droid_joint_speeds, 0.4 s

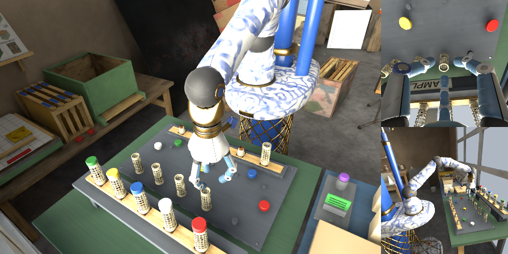R joints -30 50 -31 73 25 66 -55, 612 114 105, -2 -1 -100, 62 79 -2, 40, tips 0 -28 147, 25 14 147, -24 14 146. Torso joints 519. Base. Camera 946 337 566, -62 -50 -60, -57 82 -9

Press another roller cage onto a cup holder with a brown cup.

[0.09, 0.12, 0.01, -0.19, 0.02, 0.07, -0.01, 0.71, 0.000, 0.000, 0.000, 0.000, 0.000, 0.000, 0.000, 0.000, 0.000, 0.000, 0.000, 0.000, 0.000]
